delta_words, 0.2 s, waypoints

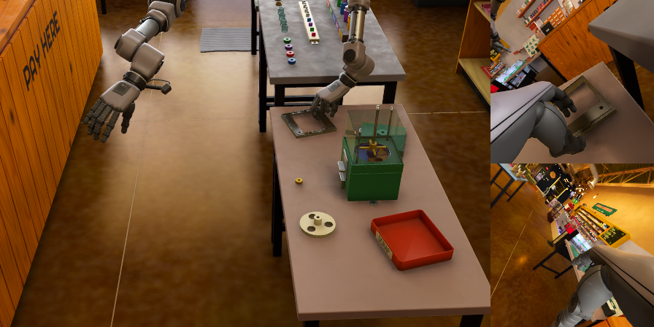R -361 895 1396, -35 90 -24, -35 -37 -86, 96, tips 15 -12 123, 26 105 124, 5 106 125, -16 106 122, -40 102 103. L 274 1150 1907, -7 100 -3, 95 7 29, 45, tips 15 -16 124, 23 -77 125, 5 -77 125, -11 -40 65, -27 -38 59. Base. Camera 1179, 0 58 81, 100 1 0

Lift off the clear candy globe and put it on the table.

R down 1t500500500 L up 18 tipaway 0 open 1t500500500i500500500m500500500r500500500l500500500 B500500500
